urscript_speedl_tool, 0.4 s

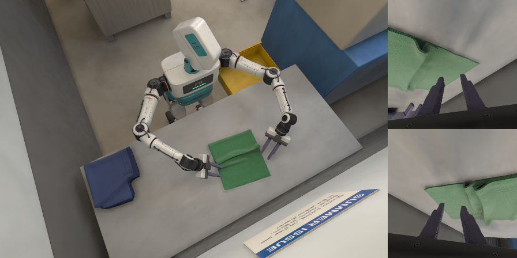R 119 1266 183, 70 71 -9, 12 0 99, 39. L 394 1268 278, -36 71 -61, 86 0 -51, 39. Base. Camera 2154, -2 94 33, 100 2 0

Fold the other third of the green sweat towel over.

speedl(in_tool([0.000, 0.000, 0.000, 0.00, 0.00, 0.00]), a=5) # right
rq_move(177) # right
speedl(in_tool([0.000, 0.000, 0.000, 0.00, 0.00, 0.00]), a=5) # left
rq_move(177) # left
set_base([0.085, 0.000, 0.000])
